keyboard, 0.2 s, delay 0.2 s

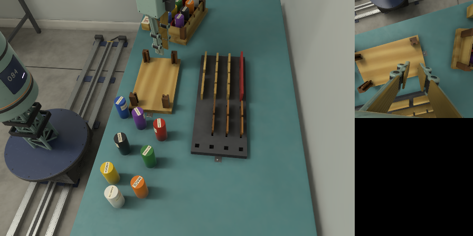R -95 675 814, -1 100 0, 51 1 86, 27. Camera 775, -4 82 58, 100 5 0

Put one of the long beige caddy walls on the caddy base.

> d25 f3 s11 e8
